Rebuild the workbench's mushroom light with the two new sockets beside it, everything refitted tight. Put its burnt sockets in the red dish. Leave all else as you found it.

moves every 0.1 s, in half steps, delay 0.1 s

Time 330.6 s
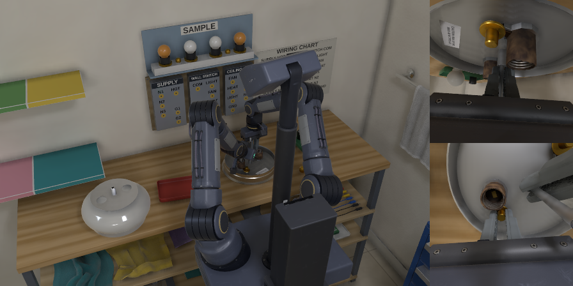C535 R529783634500600500411500454013e571683582 L525778620536568564413500549007e483675541

R498490500
R498498500500500500521
R500498500
hold
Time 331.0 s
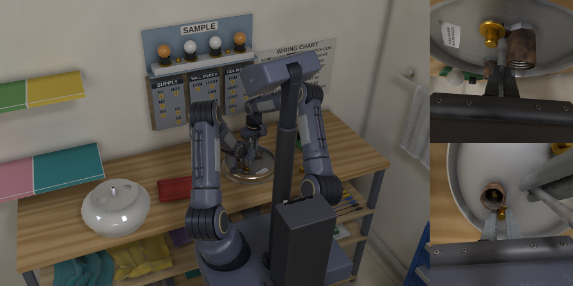C535 R529783634500600500411500454013e571683583 L525778620536568564413500549007e482676541

hold
hold
hold
R501506498499496502500
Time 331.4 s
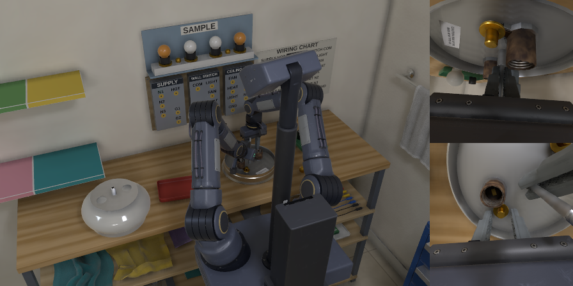C535 R528782635500600500411500454034e571683583 L525778620536568564413500549007e482676541

R501504498491480514500
R502500500484464526500
R504496499476458530500
R501496498474458529500
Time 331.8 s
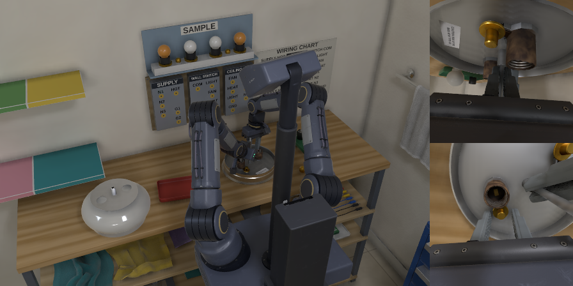C535 R528782635488599491422484440034e579688587 L525778620536568564413500549007e482676541

R503496497471456527500
R505496497471460525500
R503500497481474515500
R501508498493490506500
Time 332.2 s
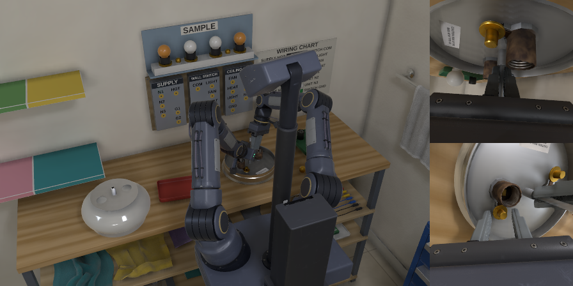C535 R529782634476591465448457426034e582700594 L525778620536568564413500549007e482676541

R500510498
R500510500500500500466
R500506500
hold
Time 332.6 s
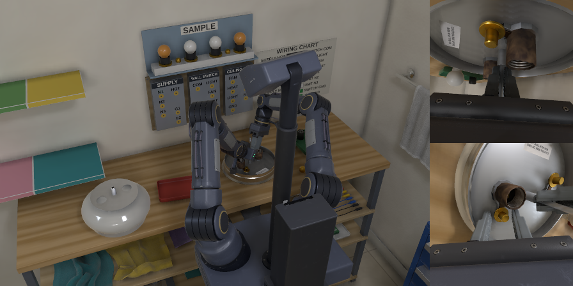C535 R529784634475590463450456426034e582702594 L525778620536568564413500549007e482676541

hold
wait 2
R500502500
R497502497
R496500493
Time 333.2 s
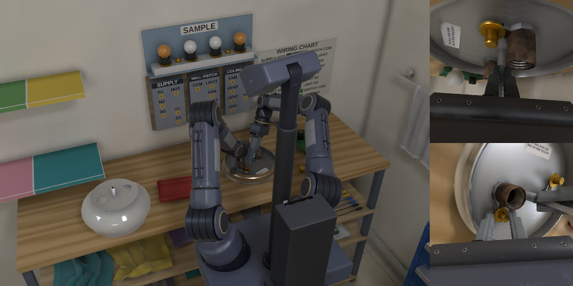C535 R529784634475590464450456425025e582701594 L525778620536568564413500549007e482676541

R494496491
R493490489
R491482488
R489476488498500500500
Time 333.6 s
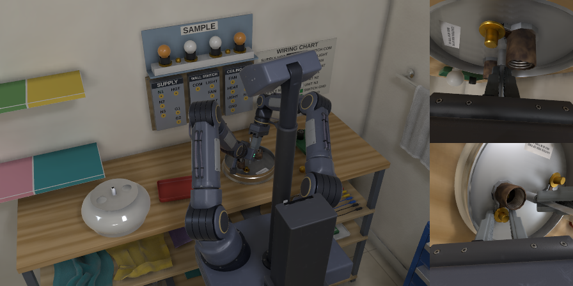C535 R529784634476591465449458425025e582700593 L525778620536568564413500549007e482675541

R489470486
R486466485
R491480490
hold
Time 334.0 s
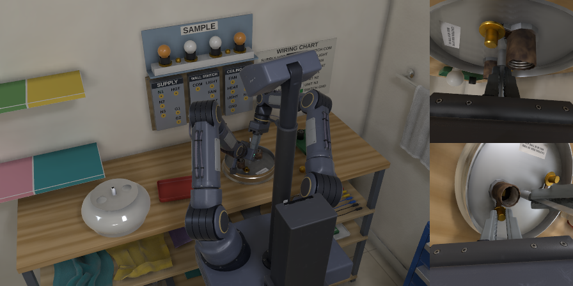C535 R529779634477591466448459425013e582697592 L525778620536568564413500549007e482675541

hold
hold
R499500496
R500498498499500502516
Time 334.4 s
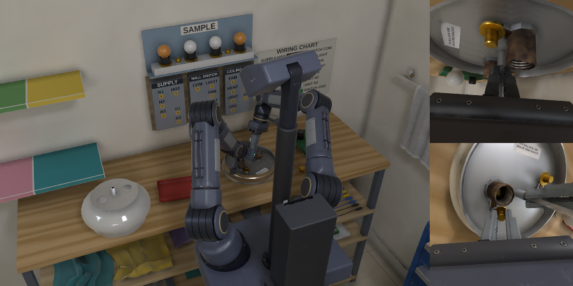C535 R528779633476590464449457425013e582698592 L525778620536568564413500549007e482676541

hold
hold
hold
R502500500501504498500
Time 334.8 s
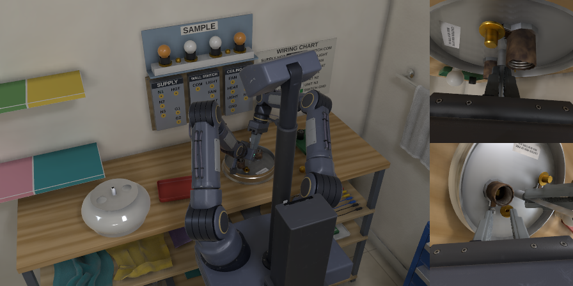C535 R528779633475590464450456425029e582698592 L525778620536568564413500549007e482676541

R500504502514518489500
R499508504524534480497
R499508504529542473500
R503508503528544471500
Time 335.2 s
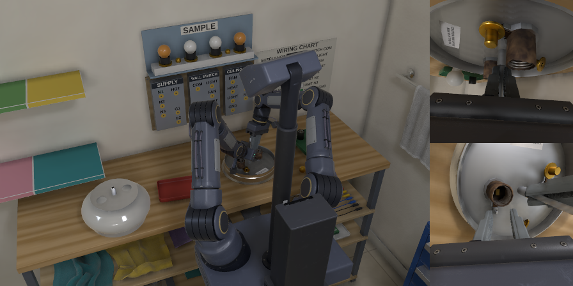C535 R528780633482597482430474433026e580689588 L525778620536568564413500549007e482676541

R503508503526544469500
R505508503522540470500
R502510501512524481500
R502514500504508493474
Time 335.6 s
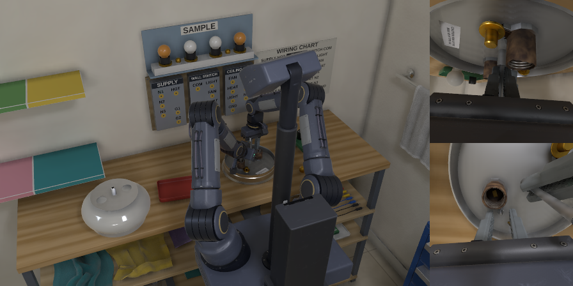C535 R528782634499600500412499453026e571683582 L525778620536568564413500549007e483676541

hold
R501504498500500500500
hold
R501498498
R501490498
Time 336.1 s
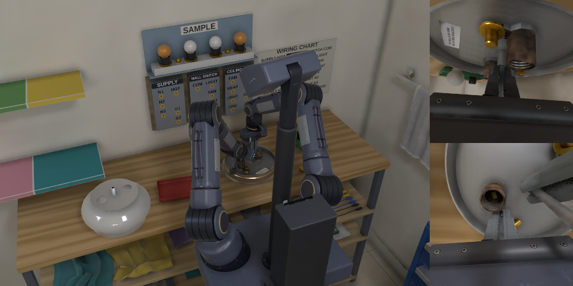C535 R528784634500600500411500454006e570683583 L525778620536568564413500549007e482676541

R501482498
R501480498
hold
R500478498
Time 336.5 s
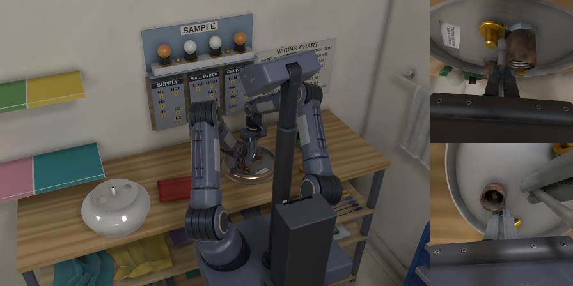C535 R529784634500600500411500454006e570683582 L525778620537568564413500550007e482676541

hold
R498480499 L497526497
R498482499 L497520497
R498486499 L497512497
R498490499 L497504497
R498494499500500500510 L497498497495498503521
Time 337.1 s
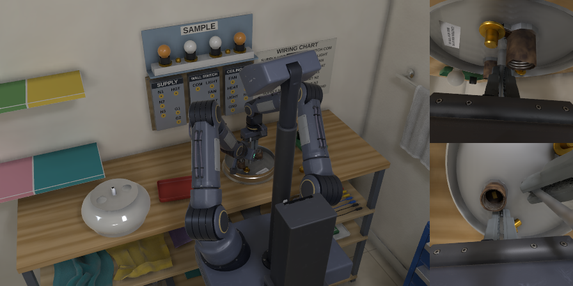C535 R529784634500600500411500454006e570683582 L525778620536568564413500550007e482675540

R500494498500500500507
L499498496
R500496498
hold
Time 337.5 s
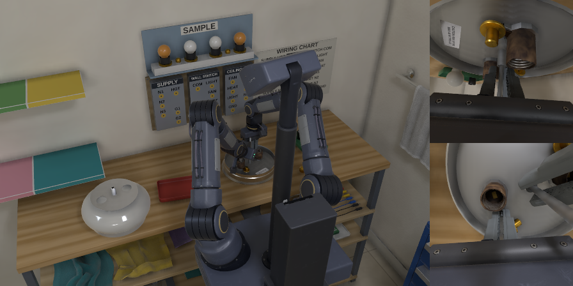C535 R529783634500600500411500454013e570682582 L525778620535569563413500549028e483675540

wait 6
R499500496
hold
hold
hold
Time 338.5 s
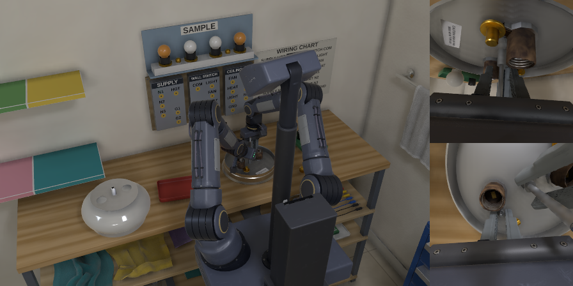C535 R528783634500600500411500454013e570683582 L525778620535570563413500549028e482675540

R500478498 L492478485
R500456498502504500503 L485458471
R497446497502524500500e507480484 L478442458
R497450497503550497504 L475440455498498500500
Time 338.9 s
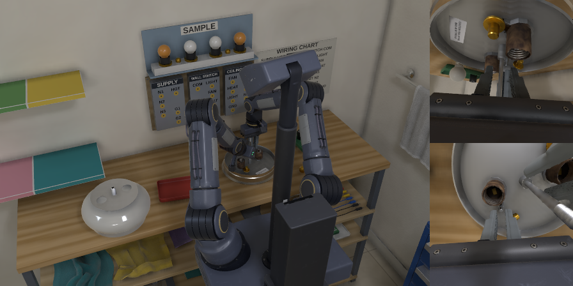C535 R528776634500600500408500460013e571679580 L522770615535570563413500549028e478669533

R492452500503572497500 L475442456483484508500
R482460500503584495500 L477454454466468514497e532458437
R473480500503588493500 L478474440453456517500e542470451
R463500499503590493505 L474498424444448517500
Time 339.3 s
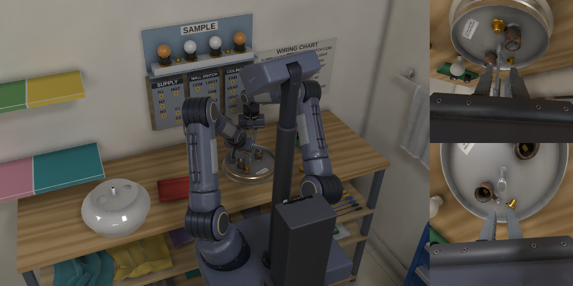C535 R525768634505600501402504519017e564676576 L517761604517584551405501530028e482660520

R460514497503590493500 L474514418441446512500
R465518498501582494500 L478520417442448506500
R479514497501548496500 L481522420445450501500
R493506497501518498500 L487520427450456497500
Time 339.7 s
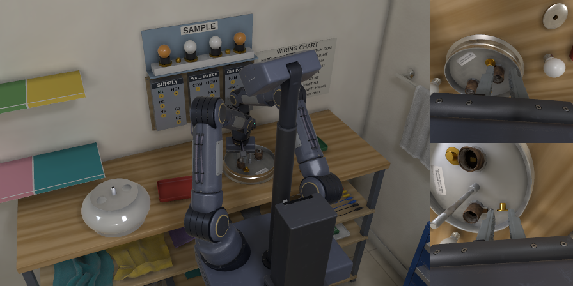C535 R518772634509600498426508567022e553681576 L512764587499599514400500492025e487661520

R500498498 L493512454469472497500
hold
hold
hold
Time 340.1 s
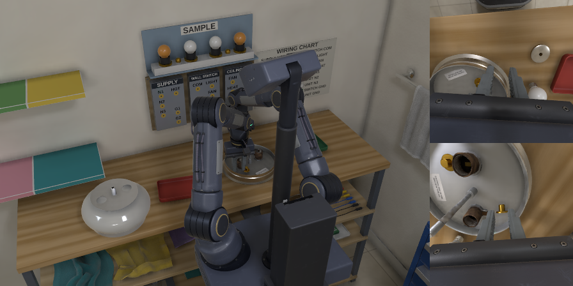C535 R518772634510600498427508568022e553681576 L511766582499600501402500480025e486662522

hold
hold
L500500498
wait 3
R503520497500498500500
R505544497500496500500
R505552497500496500500
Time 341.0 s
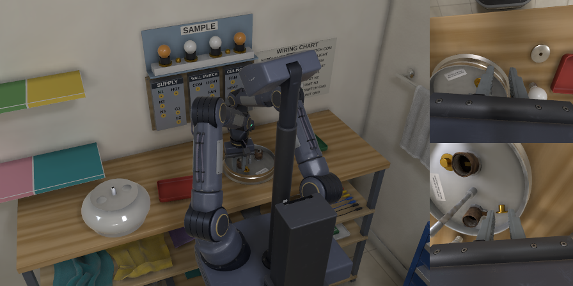C535 R518775634510600498427508568022e553682578 L511766582499600501402500480025e486662522

R505546497
R503534497
R503522497
R501512498
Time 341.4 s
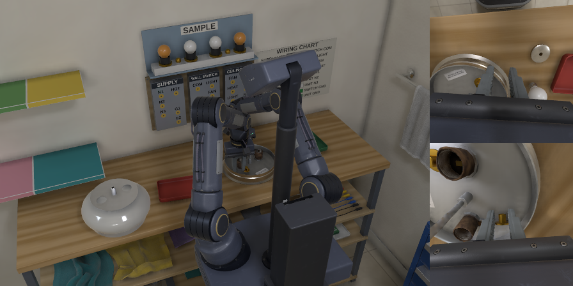C535 R519784634510600498426508567022e552685580 L511766582499600501402500480025e486662522

R501510498
hold
hold
R500498498500500502488
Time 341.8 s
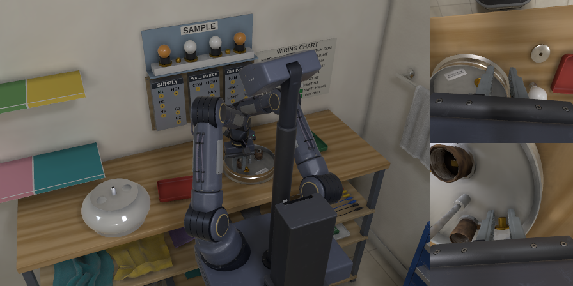C535 R519786634510600498426508567022e551686580 L511766582499600501402500480025e486662522

hold
R500498498500500500500
hold
hold
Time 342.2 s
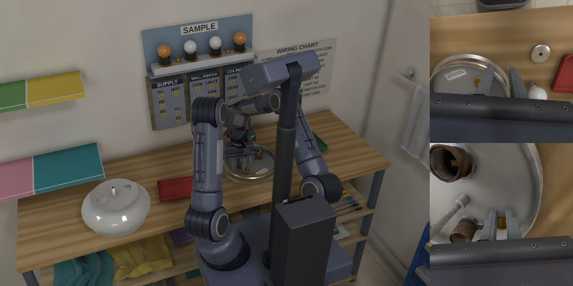C535 R519786634509600498426508567013e552686580 L511766582499600501402500480025e486662522

hold
R498474499
R498448499
R503434495497504503500
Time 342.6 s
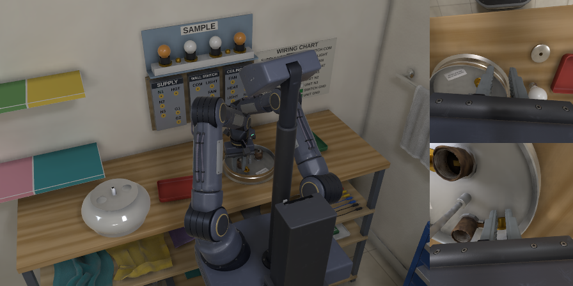C535 R519781634509600499426508567013e552683579 L511766582499600501402500480025e486662522

R516434490492510510500 L502500501
R547450481484518518500 L512504524
R576468474477524526500 L521506546
R590484471476526530500 L528510565
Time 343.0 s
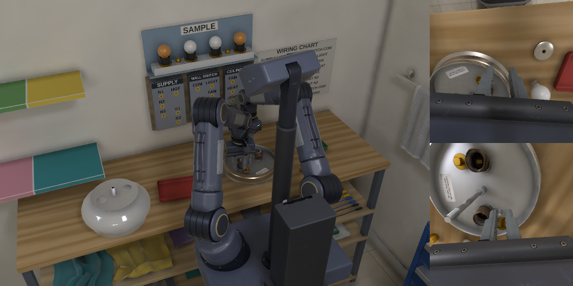C535 R528770631496599488434507574013e566677577 L513767587499600501402499480025e489664527

R592490470477528532500 L530510577
R589496469479528534500 L529510571500502498500
R590498471480530536500 L524508558
R588498471482530535500 L511504530
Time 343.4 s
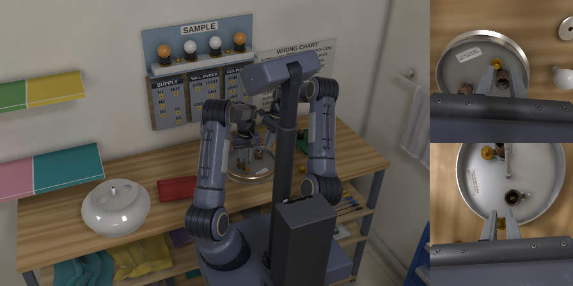C535 R548769625467591476450504587013e587674574 L520769603500600500402500480025e494674538

R588498473485528534500
R588500473488528536500
R589502475488530538500
R589504477490530537500
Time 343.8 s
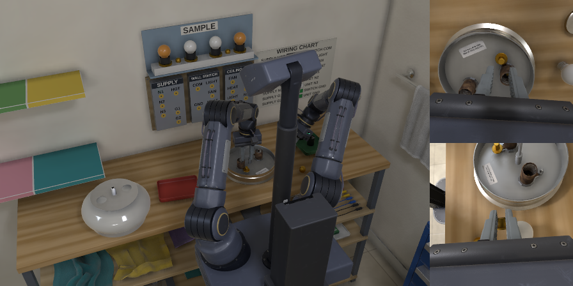C535 R567770619438576479469502595013e604676570 L520769604500600500402500480025e494674539

R590506479493530539500
R588510479495528538500
R588516481497530538500
R582526483499530537500e576560499
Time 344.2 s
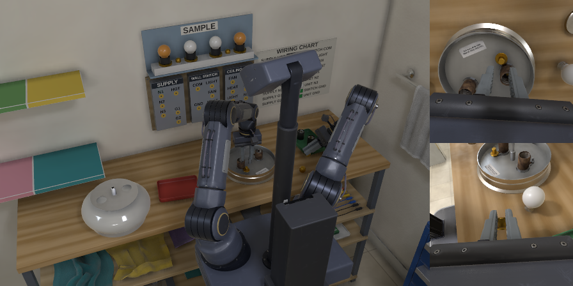C535 R587772615416554493491500600013e618683569 L520769604500600500402500480025e494674539

R572538485500528537500
R543546490500518525500
R516548496500508510500
R500530498500502502500
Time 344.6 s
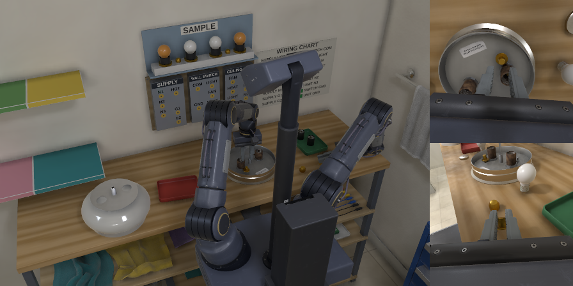C535 R598782614407537505506500600013e630696570 L520769604500600500402500480025e494674539

hold
R499500496500500500500
hold
R500498498
